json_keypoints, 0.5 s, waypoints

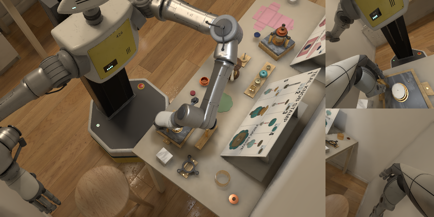R 385 -554 243, 0 0 -100, 100 0 0, 104, tips 9 -10 133, 25 112 135, 7 113 135, -11 113 131. L 466 -55 71, 1 1 -100, 90 44 2, 14, tips 16 -35 134, 26 -65 135, 7 -66 135, -11 -44 71. Base. Camera 888 -371 1301, -36 26 -89, 71 70 -8
{"right": {"points": [384.9, -554.2, 362.6, 322.8, -553.9, 242.8, 446.5, -553.9, 242.5], "thumb": [8.8, -10.0, 133.1], "index": [24.9, 112.2, 134.9], "middle": [6.5, 112.7, 135.3], "ring": [-11.4, 113.1, 131.4]}, "left": {"points": [463.8, -56.3, 191.1, 481.1, -47.2, 71.4, 450.0, -62.2, 70.8], "thumb": [16.0, -34.9, 134.0], "index": [25.8, -64.8, 135.5], "middle": [6.7, -66.2, 135.0], "ring": [-10.7, -43.8, 71.2]}, "base": [0.0, 0.0, 0.000]}

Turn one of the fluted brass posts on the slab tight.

{"right": {"points": [384.6, -554.2, 362.5, 322.6, -554.2, 242.6, 446.3, -554.1, 242.5]}, "left": {"points": [465.6, -55.2, 192.3, 470.2, -44.1, 72.4, 461.2, -65.5, 72.3], "thumb": [16.5, -36.2, 134.1], "index": [26.0, -54.2, 135.7], "middle": [6.7, -57.2, 135.1], "ring": [-10.8, -44.1, 70.5]}, "base": [0.0, 0.4, 0.000]}
